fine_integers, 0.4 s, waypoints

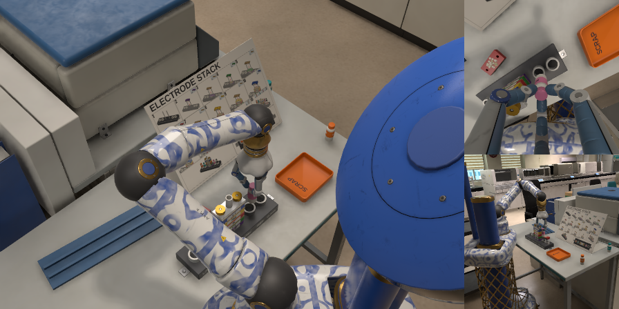R 52 -351 998, 0 0 -100, -93 37 0, 16, tips 0 -17 146, 14 8 146, -13 8 146. Base. Camera 173 466 2111, -5 -64 -77, -100 8 0
5210,-35128,99782,17617,-26000,49,1567,0,-1676,14572,1364,780,14597,-1282,784,14635,0,0,0

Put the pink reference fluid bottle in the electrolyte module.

5416,-34537,98073,16965,-26436,36,68,0,-925,14217,451,267,14153,-338,167,14095,-1,-8,-1
